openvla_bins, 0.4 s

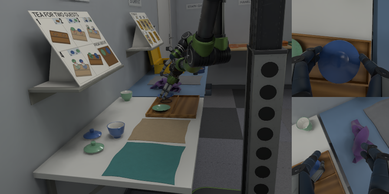R 144 -188 1699, -40 73 55, 56 -27 78, 101, tips 0 -60 146, 12 59 147, -12 59 147. L 114 -15 1588, -41 84 36, 24 -28 93, 92, tips 0 55 145, 12 -52 147, -12 -56 146. Base. Camera 511, -7 -95 -29

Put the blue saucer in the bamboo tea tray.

128 128 128 128 128 128 207 128 128 128 128 128 128 128 128 128 128 130 129 128 128 128 155 128 128 128 128 128 128 128 128 128 128 128 128
